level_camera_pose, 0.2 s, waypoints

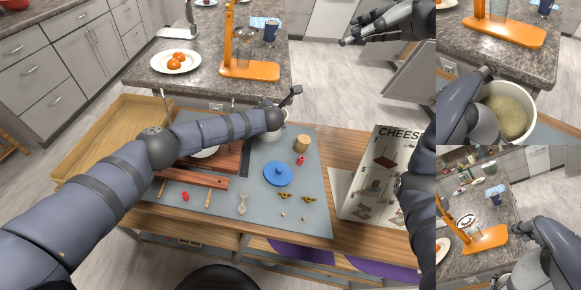R 292 159 450, -67 58 46, 57 0 82, 96, tips 15 -12 123, 21 106 124, 4 106 125, -13 107 122, -28 104 102. L 228 483 546, 63 71 33, 47 0 -88, 96, tips 1 4 122, 21 -129 108, 3 -120 118, -15 -118 114, -31 -125 84. Base. Head 2 51. Camera 599, 0 77 63, 100 0 0
R573540362433558546557500582096t500500500i500500500m500500500r500500500l500500500 L557621386563571533547500412096t500500500i500500500m500500500r500500500l500500500 B500500500 E500500

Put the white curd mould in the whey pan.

R573540363 L557621386562571533547500412096t496470502m500519504r502522505 B501500500
